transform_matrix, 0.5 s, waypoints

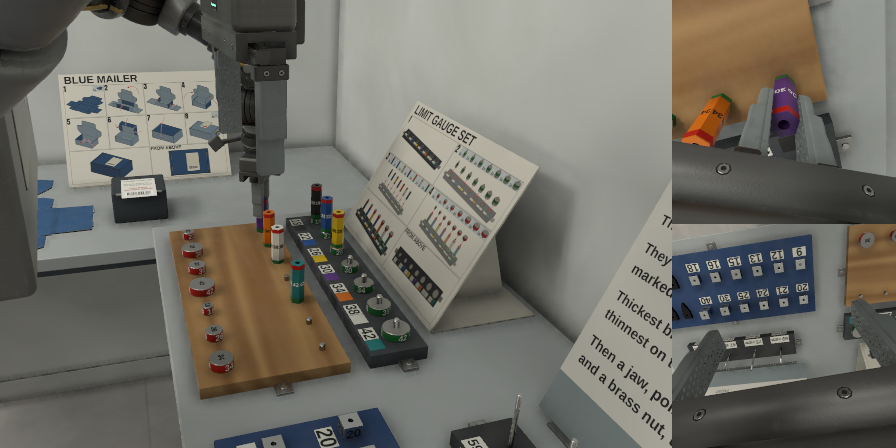R 311 -154 386, 0 0 -100, 0 100 0, 110. L 504 456 50, 0 0 -100, 58 81 0, 20. Base. Camera 172 -652 540, 37 83 -41, 92 -40 3
right matrix: -1.000 0.000 0.000 0.311 0.000 1.000 0.000 -0.154 0.000 0.000 -1.000 0.386; gripper: 0.110
left matrix: -0.814 0.580 -0.001 0.504 0.580 0.814 0.004 0.456 0.003 0.003 -1.000 0.050; gripper: 0.020
base: 0.000 0.000 0.000

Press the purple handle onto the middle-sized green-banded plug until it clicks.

right matrix: -1.000 0.000 0.000 0.312 0.000 1.000 0.000 -0.155 0.000 0.000 -1.000 0.386
left matrix: -0.788 0.615 -0.001 0.505 0.615 0.788 0.004 0.453 0.003 0.002 -1.000 0.073; gripper: 0.000
